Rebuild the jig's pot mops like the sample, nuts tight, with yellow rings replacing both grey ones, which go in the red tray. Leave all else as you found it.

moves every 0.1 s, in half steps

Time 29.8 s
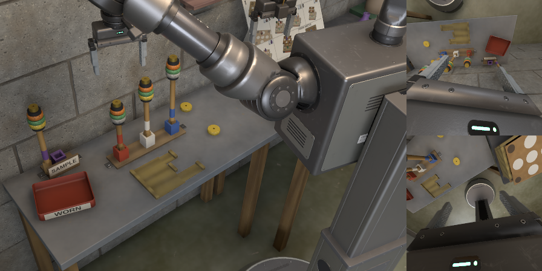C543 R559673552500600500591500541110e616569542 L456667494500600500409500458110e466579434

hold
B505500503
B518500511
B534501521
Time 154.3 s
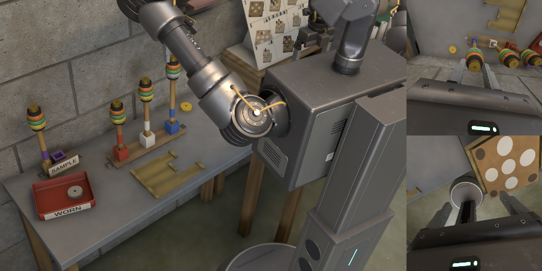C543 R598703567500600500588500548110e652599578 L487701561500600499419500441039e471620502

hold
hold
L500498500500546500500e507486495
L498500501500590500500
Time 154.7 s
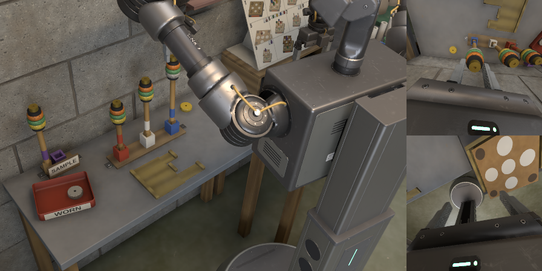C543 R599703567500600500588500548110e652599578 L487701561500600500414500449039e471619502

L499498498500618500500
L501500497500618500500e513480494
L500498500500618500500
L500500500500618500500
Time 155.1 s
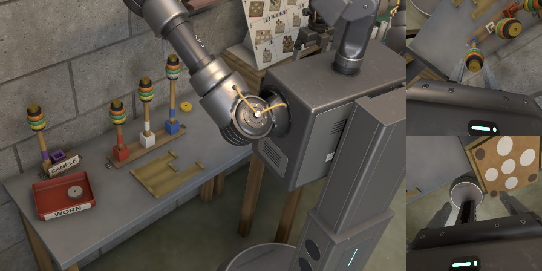C543 R599703567500600500588500548110e652599578 L487701560500600500404500527039e474615501

L500498500500618500500
L500500500500620500500e506492499
L500498500500620500500e500500500
L500500500500618500500
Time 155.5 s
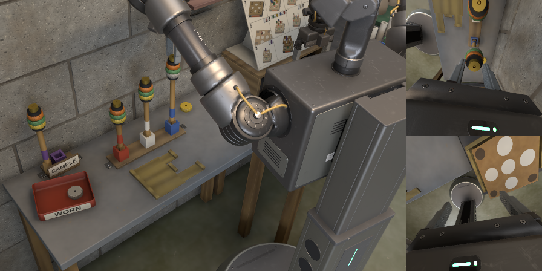C543 R599703567500600500588500548110e652599578 L487700561500600500455500589039e475613500

L500500500500618500500e498504501
L500498500500618500500
L500498500500618500500e500500500
L500498500501616502500e498500501
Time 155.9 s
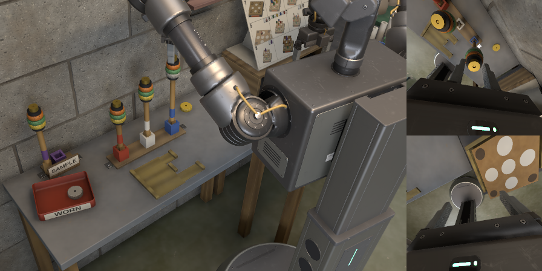C543 R599703567500600500588500548110e652599578 L487700561500600500534500594039e475613500

L500500500500618500500
L500500500500620500500e498502501
L500500500500620500500
L500500500500618500500e496504500
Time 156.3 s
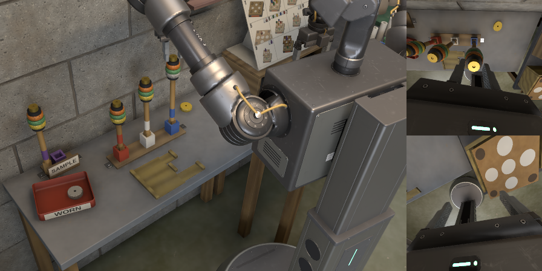C543 R599703567500600500588500548110e652599578 L487700561500600500592500540039e475613500

L502498499500620500500
L499500498500618500500e498502501
L500498500500618500500e502500499
L500500500500620500500e498504501
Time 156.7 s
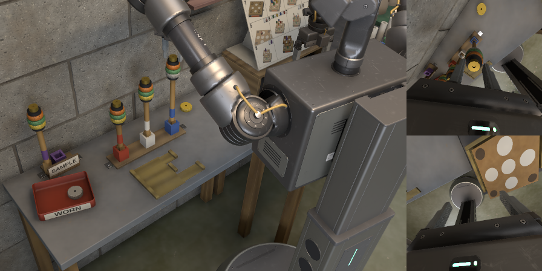C543 R599703567500600500588500548110e652599578 L487700561500600500591500460039e475613500

L500498500500618500500e500500500
L500500500500618500500
L500500500500618500500e500500500
L502498499500620500500
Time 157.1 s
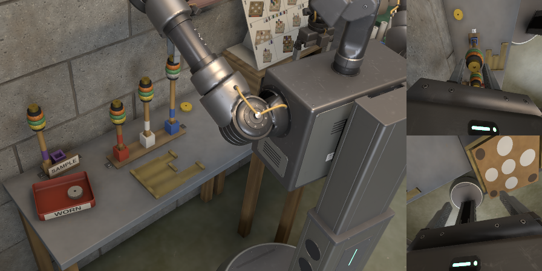C543 R599703567500600500588500548110e652599578 L487700561500600500533500405039e476613500

L499500498500618500500
L500498500500610500500
L500500500500574500500
L500498500500532500500
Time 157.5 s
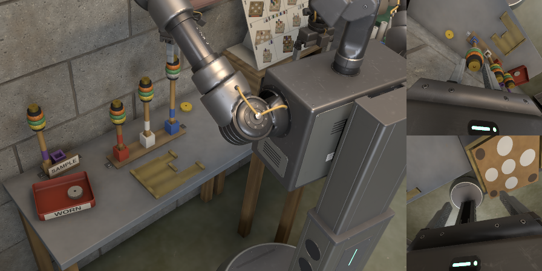C543 R599703567500600500588500548110e652599578 L487700561501600500463500407039e477611500

hold
L500500500500500500461
hold
hold
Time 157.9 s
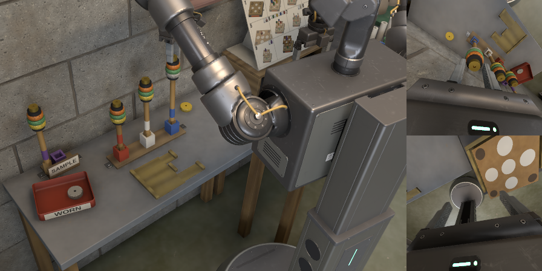C543 R599703567500600500588500548110e652599578 L487700561501600500461500408037e477611500

hold
hold
hold
L499500498500492500500
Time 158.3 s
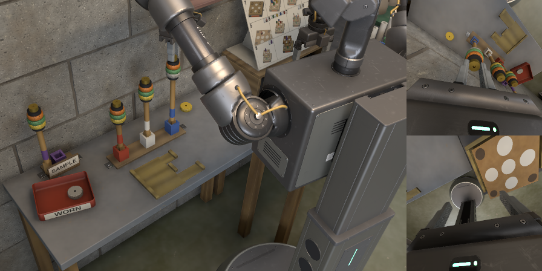C543 R599703567500600500588500548110e652599578 L487700561500600500461500408024e477611500

L499500498500454500500
L500500500500412500500
L500500500500386500500
L500500500500382500500
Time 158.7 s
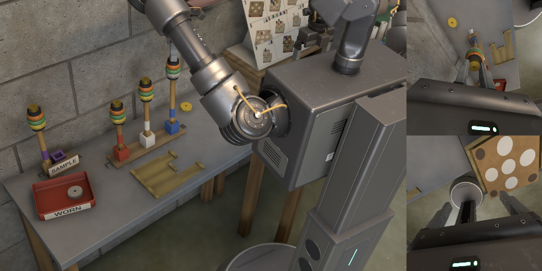C543 R599703567500600500588500548110e652599578 L487700561500600500519500402024e475613500

L500500500500380500500
L500500500500380500500
L500500500500382500500
L502500499500382500500e498502501
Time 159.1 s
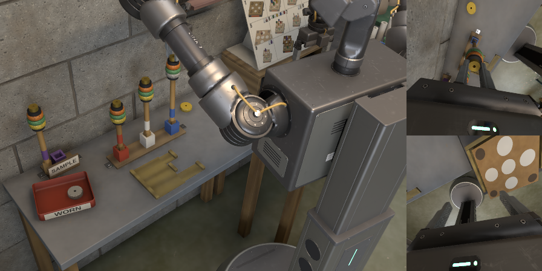C543 R599703567500600500588500548110e652599578 L487700561500600500585500447024e472617501

L502500499500382500500
L502500499500380500500e500500500
L500500500502380499500e501498497
L500500500502380499500
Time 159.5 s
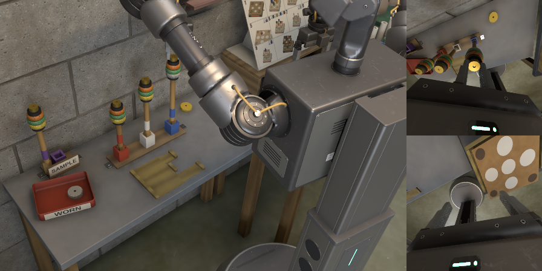C543 R599703567500600500588500548110e652599578 L487700561500600500597500526024e472617501

L500500500502382499500e502498499
L500500500500380500500
L500500500502382499500e502496499
L500502500502380499500e499498498
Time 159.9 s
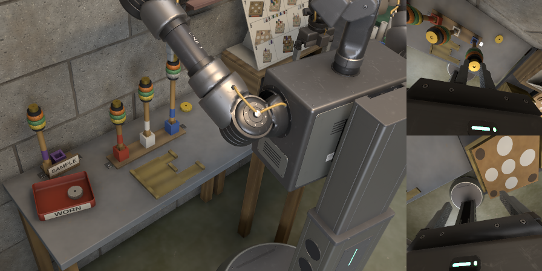C543 R599703567500600500588500548110e652599578 L487700560500600500547500588024e472617501

L500502500502380499500
L500502500500382500500e500500500
L500502500502382499500
L500502500502380499500e502494499
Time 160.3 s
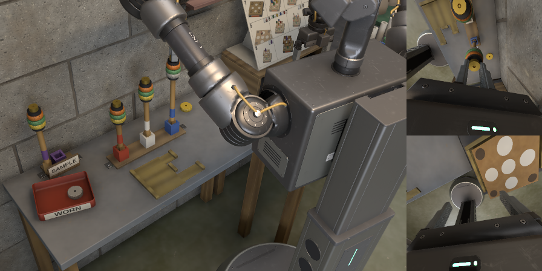C543 R599703567500600500588500548110e652599578 L487700560500600500467500594024e472617501

L500502500500382500500
L498502501500382500500e503498501
L500502500500382500500e502500499
L500502500500382500500e500500500
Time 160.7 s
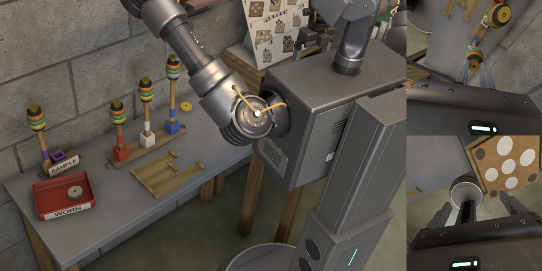C543 R599703567500600500588500548110e652599578 L487700560500600500408500540024e473617501

L500502500501382502500e500500500
L500502500500382500500
L500502500500382500500e495512502
L498502501500388500500e495508502
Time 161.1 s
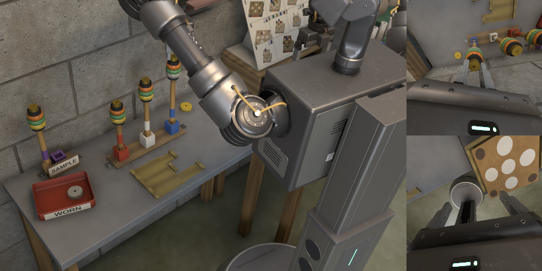C543 R599703567500600500588500548110e652599578 L487700561500600500408500461024e472618501

L498502501500426500500
hold
hold
hold
L500502500500500500515
